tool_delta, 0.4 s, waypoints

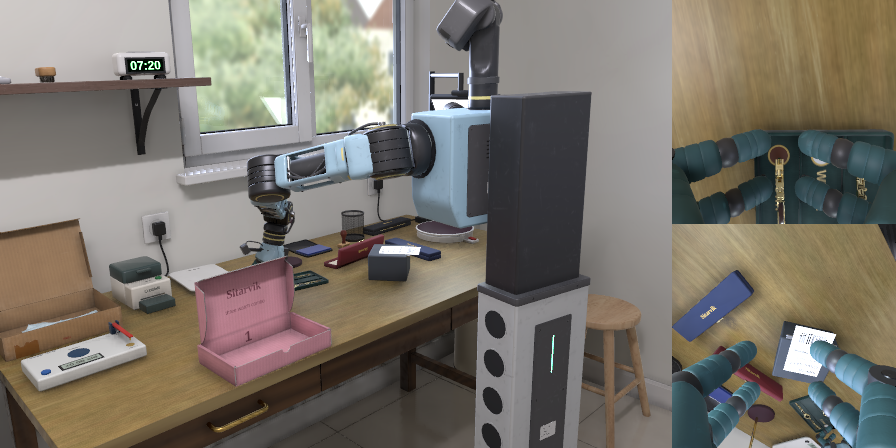R 278 343 1715, -21 97 7, 1 8 -100, 39, tips 19 -28 131, 19 27 131, -19 28 131, -19 -28 131. L -211 572 1544, -21 97 -12, -51 0 86, 16, tips 19 16 109, 19 -16 109, -19 -16 109, -19 16 109. Base. Camera 584, -1 25 97, 100 3 0

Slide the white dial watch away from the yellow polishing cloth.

R500500500500500500501t500501500i500500500m500500500r500500500 L495489456500500500520t500510502i500490502m500489502r500511502 B500500500
